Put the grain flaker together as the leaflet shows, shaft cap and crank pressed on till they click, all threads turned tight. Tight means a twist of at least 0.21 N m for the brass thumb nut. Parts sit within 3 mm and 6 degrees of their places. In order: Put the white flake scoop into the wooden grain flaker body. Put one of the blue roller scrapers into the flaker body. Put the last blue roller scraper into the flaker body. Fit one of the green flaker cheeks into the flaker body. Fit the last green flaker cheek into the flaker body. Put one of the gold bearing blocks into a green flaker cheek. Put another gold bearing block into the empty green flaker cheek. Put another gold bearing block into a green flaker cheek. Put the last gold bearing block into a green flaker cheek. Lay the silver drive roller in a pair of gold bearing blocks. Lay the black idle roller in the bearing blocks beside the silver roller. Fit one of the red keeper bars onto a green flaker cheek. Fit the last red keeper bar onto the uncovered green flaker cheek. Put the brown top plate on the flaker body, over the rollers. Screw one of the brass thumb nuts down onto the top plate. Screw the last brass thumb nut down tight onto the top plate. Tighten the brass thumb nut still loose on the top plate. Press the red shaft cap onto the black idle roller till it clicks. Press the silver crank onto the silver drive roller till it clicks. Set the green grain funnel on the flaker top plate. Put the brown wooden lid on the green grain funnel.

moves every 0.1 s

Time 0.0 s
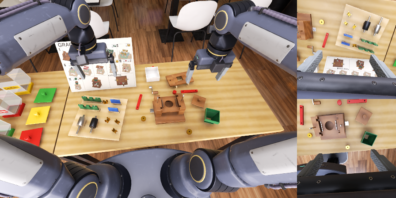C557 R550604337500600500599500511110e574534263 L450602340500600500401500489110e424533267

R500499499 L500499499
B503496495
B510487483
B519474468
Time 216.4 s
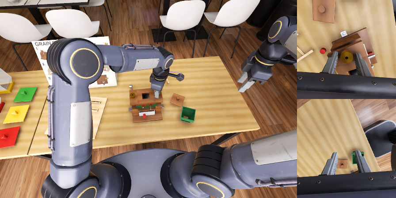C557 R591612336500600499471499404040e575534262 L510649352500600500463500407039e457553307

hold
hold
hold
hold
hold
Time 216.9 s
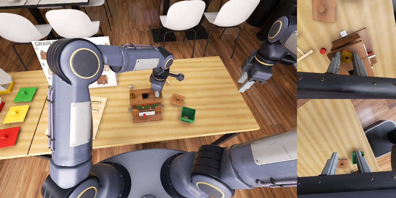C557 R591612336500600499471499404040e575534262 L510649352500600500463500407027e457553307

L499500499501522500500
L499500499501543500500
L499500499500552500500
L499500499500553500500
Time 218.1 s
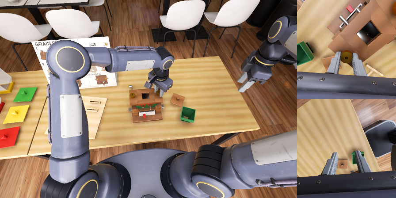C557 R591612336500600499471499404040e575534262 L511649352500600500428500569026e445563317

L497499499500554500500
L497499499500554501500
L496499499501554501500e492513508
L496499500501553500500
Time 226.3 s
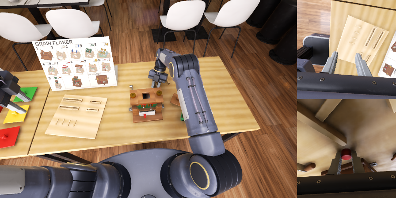C557 R507682379481587454592500461022e530591340 L383613313500600500484500599040e418533245

R499487498502499501500
R497475497505498503500
R494469495509496505500
R492471493512494507500
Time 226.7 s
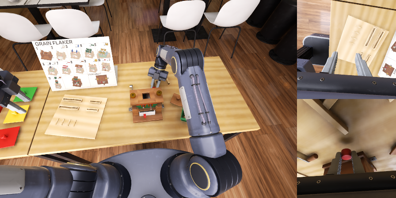C557 R505674378479589459593506464022e530581336 L383613313500600500484500599040e418533245

R491471492514493507500e503456478
R491472492515493507500e504459476
R491472492515493507500
R491472492515493506500
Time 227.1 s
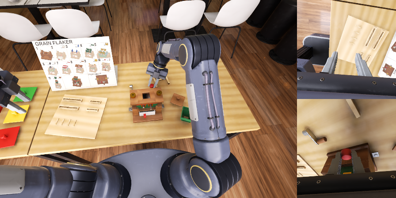C557 R501662375472593476595522476022e533563327 L383613313500600500484500599040e418533245

R491472493515493505500
R491472493515493505500
R491472492515493505500
R491472492516493505500
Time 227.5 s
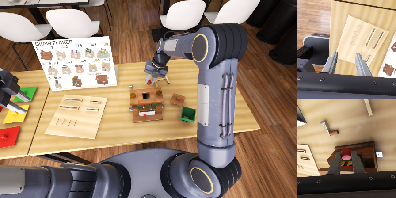C557 R498652373468594492594532490022e538550316 L383613313500600500484500599040e417533245

R491471492516493504500
R491471493515493504500
R492474493514494503500
R493477494513494502500
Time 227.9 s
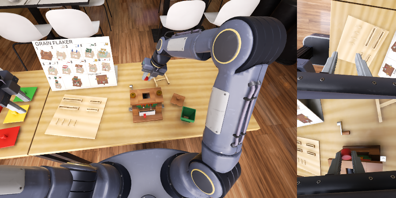C557 R494641370462592510592538508022e543541304 L383613313500600500484500599040e417533245

R496486496508497501500
R499494498503499501500
hold
hold
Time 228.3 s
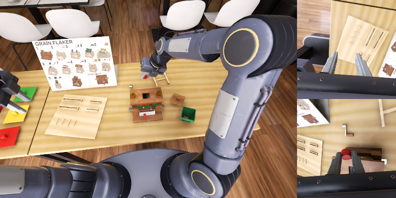C557 R492636369460590517591538515022e545539301 L383613313500600500484500599040e417533245

B500501499
B498505492
B494513480
B491523465
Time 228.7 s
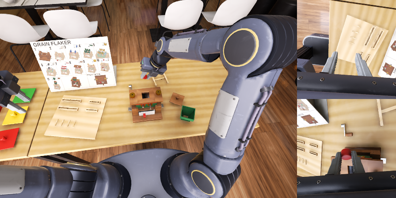C557 R492636369460590517591538515022e544539300 L383612313500600500484500599040e417533245

R499499498 B488532451
B485539441
B483545431
B482547427
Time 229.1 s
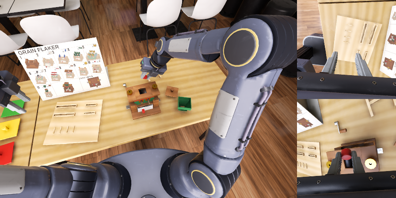C557 R492636369460590517591538515022e544539298 L383612313500600500484500599040e415533246

B482548426
B483548427
B484544432
B486539440
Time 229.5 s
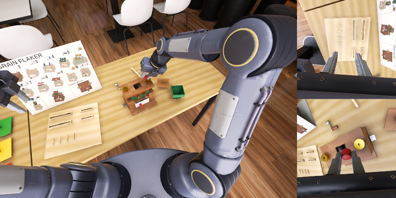C557 R492636369460590517591538515022e545539301 L383613313500600500484500599040e418533246

B488532450
B491524463
B494513479
hold
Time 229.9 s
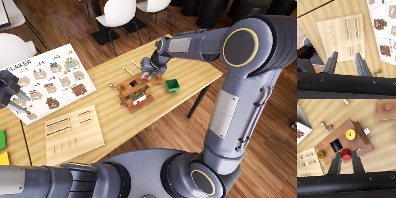C557 R492636369460590517591538515022e546539301 L383613313500600500484500599040e418533246

hold
hold
hold
hold
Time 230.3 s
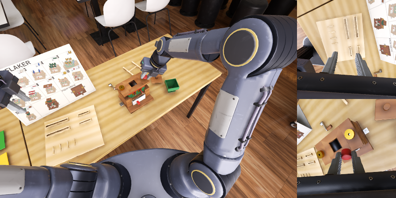C557 R492636369460590517591538515022e545539301 L383613313500600500484500599040e417533245

hold
hold
R498504494507497501500 L508509511500498500494
R496508489514495502500 L516519523500496500500
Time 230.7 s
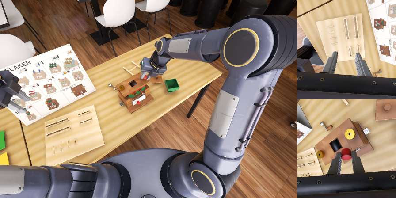C557 R491637368459589519591538518022e545539300 L384614315500600500483500598040e415534246

R495511487518494502500 L522527532500495500500
R495513487518493501500 L525529536500494500500
R495515486519493501500 L527532540500493500500
R495515486519494500500 L527532541501493500500
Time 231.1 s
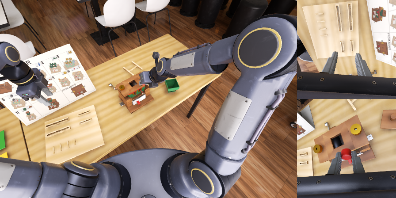C557 R489642363455581538588533536022e551538299 L394626330501600499475501597040e397544255

R496514486519494500500 L527532540501493500500
R495514485519494500500 L527532539501493500500
R495513486519495500500 L526531538501493501500
R494513486519495499500 L526531539500493501500
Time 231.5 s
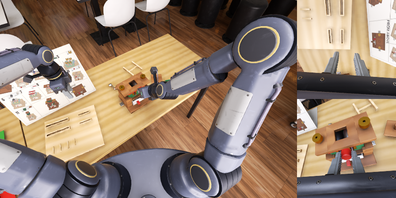C557 R487649357451568554584520550022e553542306 L404640347500600500465500594034e389555274

R495513486520496498500 L526532540500493500500
R494513487520496498500 L526532540501493500500e502532548
R493509493516497499500 L526531538501493500500
R492506500511498499500 L526531539501493500500
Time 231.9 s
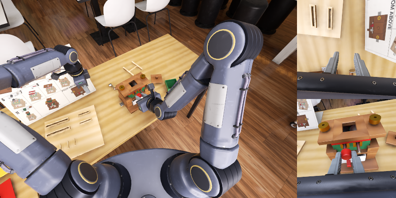C557 R484654352449553568581504558022e543550316 L415654364500600500456501590034e390568295

R495503502506499500500 L526531539501494500500
L526532539501494500500
R501499499 L526532539500493500500
L525530538500493500500
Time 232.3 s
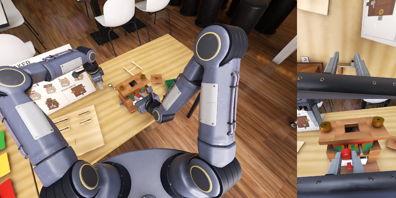C557 R483655353449550570581500559022e540553319 L425666378500600500448500586034e399581312

L521525531501495500500
L515519523501496500500
L507508512
L502502503
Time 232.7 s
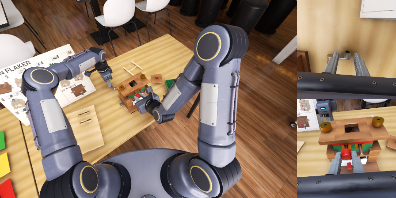C557 R482655352449550570581500559022e539553318 L432677390500600499442501582034e408591321

hold
L500499499
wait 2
L500498499
hold
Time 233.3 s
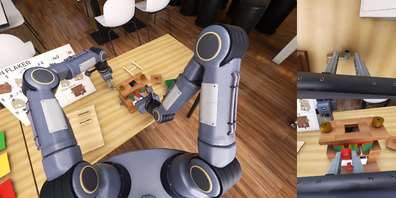C557 R483655352449550570581501559022e539553319 L432677391500600500442500582034e408591321

hold
L500499499
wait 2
R499505501500500499500
R498510502
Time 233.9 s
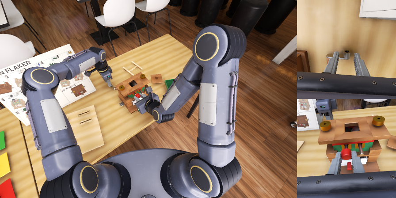C557 R482657353449550570581500559022e539553319 L432676391500600500442500582034e408591321

R498510503
R498507504
R497503504
R497501504
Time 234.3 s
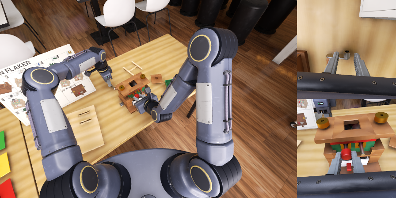C557 R481659355449550570581500559022e537556322 L432676391500600500442500582034e408591321

R496499504
R497499504
R498499502
hold
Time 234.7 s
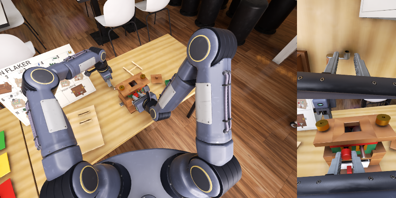C557 R480659356449550570581500559022e536557322 L432676391500600500442500582034e408591321

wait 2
R499499502
R497500504
R496501505
R496501505501500500500
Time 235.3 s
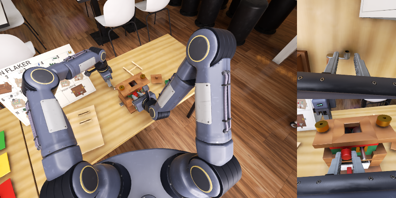C557 R479660358449551570581500559022e536557322 L432676391500600500442500582034e408591321

R495501507
R493502509
hold
hold
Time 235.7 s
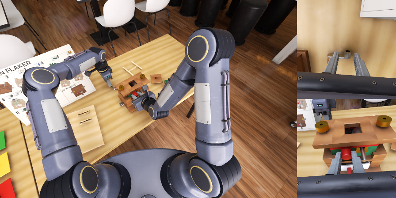C557 R478660359449550570581499559022e535557323 L432676391500600500442500582034e407591322

hold
hold
R496501505
R499501502
R501500498
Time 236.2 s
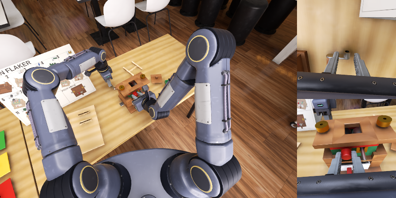C557 R479659358449550570581499559022e536557322 L432677391500600500442500582034e408591321

R503499495
R503499495
hold
hold
hold
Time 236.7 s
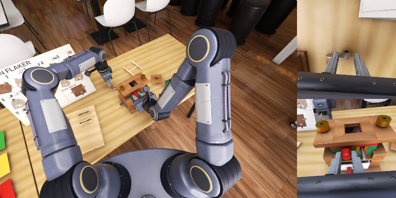C557 R479659357449550570581499559022e536557322 L432676390500600500442500582034e408591321

L501507500
L502515500
L502517500
L502511500e501511503
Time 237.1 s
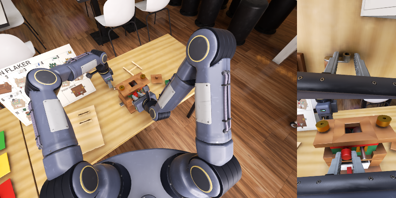C557 R479659357449550570580499559022e536557322 L433682391500600500442501582034e408594322

L501505499e500508502
Le500504501
hold
L501499499500500501466
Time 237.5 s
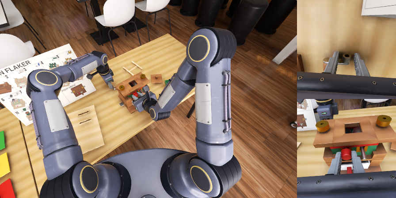C557 R479659357449550570580499559022e536557322 L433683391500600500442500582034e408595322

hold
hold
hold
hold
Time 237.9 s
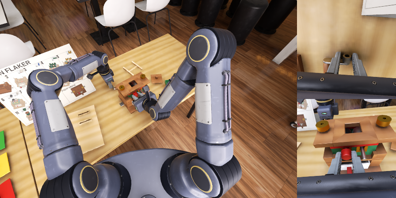C557 R479659357449550570580499559022e536557322 L433683391500600500442500582019e409595322

hold
hold
hold
R502499499 L500482499
R501499500500500500510 L500465499
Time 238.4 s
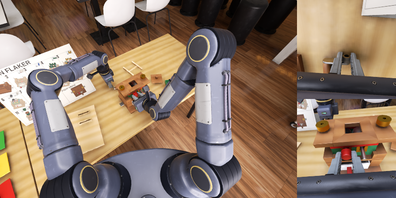C557 R479659357449550570580499559022e536557322 L433681391499600500442500582018e408593322

R500499501 L501450500
R501499500 L501445499
R505497495 L501442499e502477492
R509494489 L502442498500501500500e502479492
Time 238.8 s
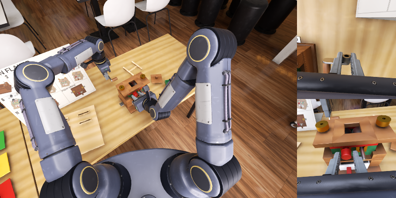C557 R480659357449550570580499559032e537556322 L433659391500600500442500582018e409582318

R511492485 L508447494500505500500
R513491484499501500500 L515455490500511500500
R524487487496500497500 L522469487500516500500
R537483489492500494500 L526483484500518500500
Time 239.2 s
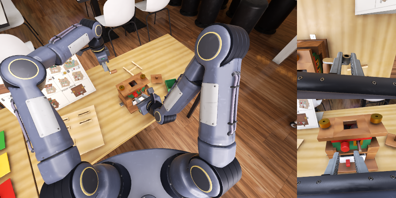C557 R486655351450552569581499559032e542551317 L438640388500600500455500589018e410573314

R547481492490500492500 L528495482500519500500
R552479492488500492500 L528500482500520500500
R553479493487500491500 L526503483500520500500
R554478493487500491500 L527503483499520499500
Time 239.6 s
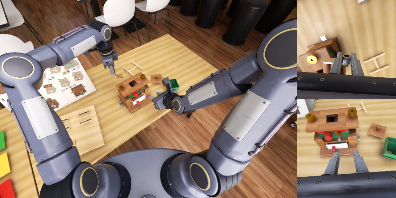C557 R504648348456566560581500559032e562537293 L448640382499600500478500598018e411570313

R553478493488500491500 L526503483499519499500e502502502
R555478493488500490500 L526503483500519500500e502502502
R556478493487500490500 L527503483500520500500
R555477492487500491500 L527503483500520500500
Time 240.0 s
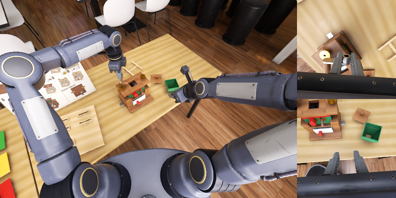C557 R530638345467583546581499559032e574534268 L460641374500600500510500599018e412570314

R555477492487500491500 L527504482500520499500
R555477492487500490500 L527504482500519499500
R555477493487500490500 L527503483500519500500
R555476493487500490500 L527503483500520500500
